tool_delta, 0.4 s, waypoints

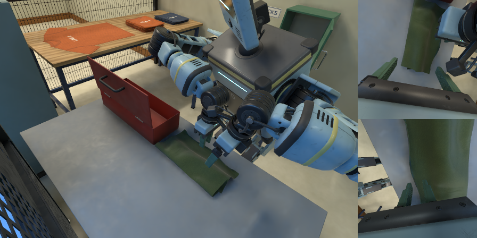R 141 567 523, 0 100 0, -69 1 -72, 27. L 158 469 389, -17 97 18, 70 -1 71, 100. Base. Camera 610, 4 66 75, 100 -7 0

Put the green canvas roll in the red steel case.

R500499531500500500500 L500500500 B500500500
